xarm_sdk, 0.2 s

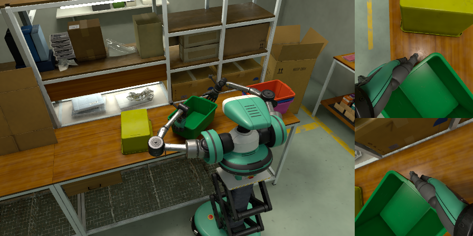R 603 21 163, -25 80 -55, 63 -30 -72, 0, tips 64 96 80, 23 82 105, 5 86 111, -13 79 106, -32 68 91. L 452 248 155, 56 -48 -68, 26 -67 69, 0, tips 64 -95 80, 23 -81 105, 5 -85 111, -13 -80 106, -32 -69 91. Base. Camera -890 660 1401, 73 -21 -65, -29 -96 -3
right.set_servo_cartesian([603.3, 20.6, 162.7, -127.6, -25.0, 35.3])
right.set_gripper_position(0)
right.move_thumb(64.2, 95.7, 79.6)
right.move_index(23.2, 82.3, 105.0)
right.move_middle(4.8, 85.8, 110.5)
right.move_ring(-13.2, 79.2, 105.5)
right.move_little(-31.9, 68.3, 91.1)
left.set_servo_cartesian([452.1, 247.7, 154.5, 134.4, -14.4, 35.5])
left.set_gripper_position(0)
left.move_thumb(64.1, -95.3, 80.0)
left.move_index(22.9, -81.4, 104.9)
left.move_middle(5.0, -85.4, 111.0)
left.move_ring(-12.8, -79.6, 105.8)
left.move_little(-32.1, -69.5, 91.4)
base.move(0.0, 0.0, 0.0)

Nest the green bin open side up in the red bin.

right.set_servo_cartesian([600.6, 25.0, 163.6, -127.1, -25.1, 35.5])
right.move_thumb(64.3, 95.7, 79.6)
right.move_index(23.3, 80.1, 105.4)
right.move_middle(4.9, 82.9, 111.5)
right.move_ring(-13.2, 78.5, 105.8)
right.move_little(-32.0, 68.4, 91.1)
left.set_servo_cartesian([454.1, 245.2, 155.9, 133.9, -14.4, 35.5])
left.move_thumb(64.1, -95.3, 80.1)
left.move_index(22.9, -80.3, 105.4)
left.move_middle(4.7, -83.4, 111.2)
left.move_ring(-13.8, -77.7, 105.8)
left.move_little(-31.3, -68.4, 90.5)
base.move(-0.2, -0.1, 0.0)
